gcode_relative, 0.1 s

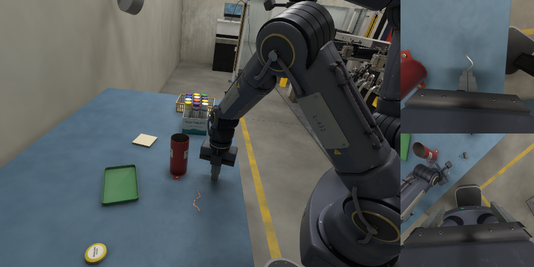R 377 -2 382, 0 0 -100, 0 -100 0, 110. L 455 152 12, 0 0 -100, -92 -39 0, 0. Camera 162 660 504, 51 -70 -50, -77 -63 9

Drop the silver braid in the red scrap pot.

G4 P0
